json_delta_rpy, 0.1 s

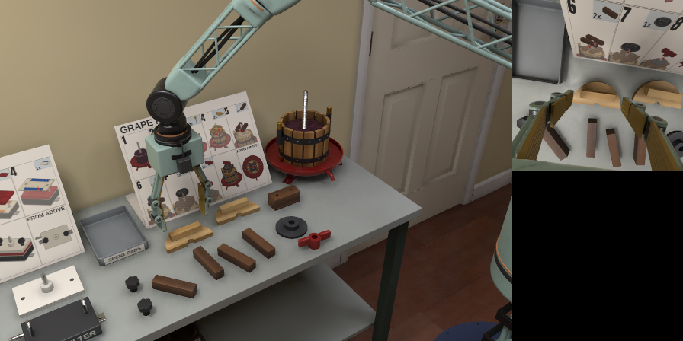R 609 746 842, 0 0 -100, 1 -100 0, 110. Base. Camera -413 1122 1680, 72 -43 -55, -52 -85 -2

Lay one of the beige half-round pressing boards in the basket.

{"arm": {"position": {"x": 0.1, "y": 0.1, "z": -3.9}}}
